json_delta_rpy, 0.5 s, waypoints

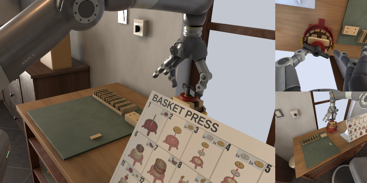R 727 223 1016, 0 0 -100, -45 89 0, 84, tips 0 -55 175, 30 125 157, 0 52 178, -30 125 157. Base. Camera 345 -508 1316, 25 89 -38, 97 -26 3

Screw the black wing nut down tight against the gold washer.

{"arm": {"position": {"x": 6.8, "y": -11.0, "z": -7.4}, "rotation": {"roll": -0.5, "pitch": -0.1, "yaw": 4.5}, "grip": 0.39, "thumb": {"thumb_x": 0.0, "thumb_y": 14.7, "thumb_z": -4.8}, "index": {"index_x": 0.0, "index_y": -1.2, "index_z": 0.3}, "middle": {"middle_x": 0.0, "middle_y": -13.9, "middle_z": -2.6}, "ring": {"ring_x": 0.0, "ring_y": 0.0, "ring_z": 1.0}}}
